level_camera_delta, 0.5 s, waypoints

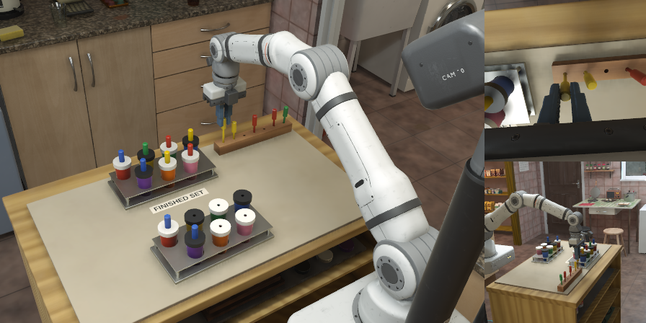R -16 801 1237, -1 100 1, 84 0 54, 13. Base. Camera 1815, 3 61 79, 100 -5 0

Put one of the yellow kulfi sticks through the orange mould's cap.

R500460433500500500487 B500500500
